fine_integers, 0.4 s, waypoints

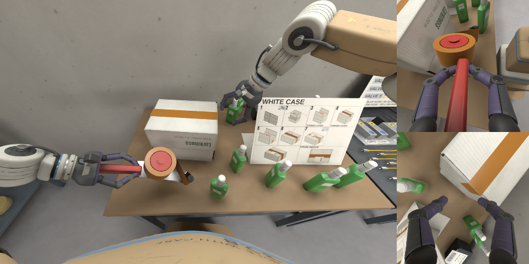R 495 -83 225, 9 39 -91, 74 59 33, 60, tips 0 -38 146, 0 38 147. L 277 229 160, 31 -70 -64, -95 -24 -20, 15, tips 0 16 146, 0 -15 146. Base. Head 4 48. Camera 97 8 564, 66 5 -75, 7 -100 0
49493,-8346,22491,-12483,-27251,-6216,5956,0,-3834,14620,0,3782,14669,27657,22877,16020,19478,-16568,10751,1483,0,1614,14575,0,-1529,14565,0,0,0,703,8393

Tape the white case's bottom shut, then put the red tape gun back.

50170,-8793,21167,-15924,-24314,-5620,5991,0,-3855,14622,0,3769,14678,27226,21730,14255,19794,-15255,10729,93,0,-1540,12768,0,2842,11419,2,6,9,708,8387
